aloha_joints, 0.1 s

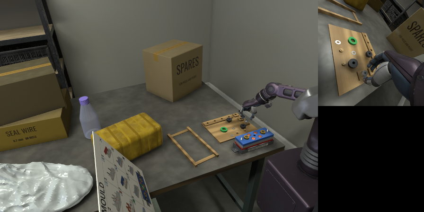R joints 97 43 -106 69 117 -49 -32, 616 -193 50, 0 0 -100, 67 75 0, 26, tips 12 20 104, 20 58 105, 5 59 105, -8 34 56, -18 33 50. Torso joints 480. Base. Camera -256 405 741, 84 -14 -52, -20 -98 -7
[1.692, 0.755, -1.845, 1.206, 2.050, -0.848, -0.558, 0.32, 0.012, 0.020, 0.104, 0.020, 0.058, 0.105, 0.005, 0.059, 0.105, -0.008, 0.034, 0.056, -0.018, 0.033, 0.050, 0.480, 0.000, 0.000, 0.000]

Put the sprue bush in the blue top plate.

[1.680, 0.759, -1.847, 1.218, 2.041, -0.832, -0.553, 0.33, 0.013, 0.020, 0.104, 0.020, 0.059, 0.105, 0.005, 0.058, 0.105, -0.008, 0.034, 0.056, -0.018, 0.033, 0.049, 0.480, 0.000, 0.000, 0.000]
